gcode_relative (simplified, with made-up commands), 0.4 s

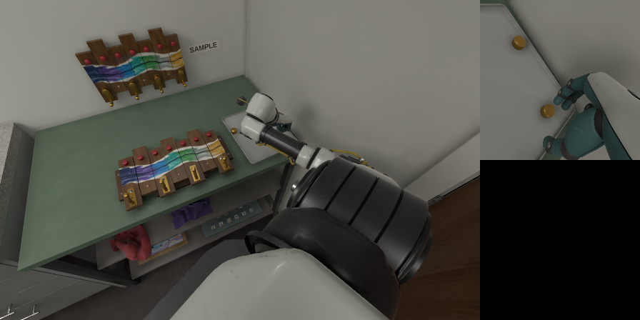R 320 -572 72, -12 0 -99, 0 -100 0, 47, tips 15 16 125, 24 78 125, 7 78 125, -10 40 66, -21 39 59. Base. Head -48 54. Camera 40 -60 685, 40 -43 -81, -74 -67 0

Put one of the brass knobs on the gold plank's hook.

G91 G1 X-7.2 Y-29.4 Z-9.6 A0.2 B1.1 C-5.8 S47.4
